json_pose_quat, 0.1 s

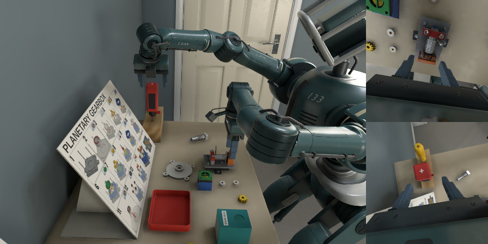R 590 -177 243, -4 -50 -87, -100 7 1, 70. L 329 -3 69, 0 1 -100, -10 -100 -1, 60. Base. Camera 577 743 576, -9 -88 -47, -100 9 3
{"right": {"position": [0.590, -0.177, 0.243], "rotation": [0.192, 0.660, -0.705, 0.174], "gripper": 0.070}, "left": {"position": [0.329, -0.003, 0.069], "rotation": [0.003, -0.999, 0.049, 0.000], "gripper": 0.060}, "base": [0.000, 0.000, 0.000]}

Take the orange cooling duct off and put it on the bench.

{"left": {"position": [0.329, -0.003, 0.051], "rotation": [0.002, -0.999, 0.050, 0.000]}}
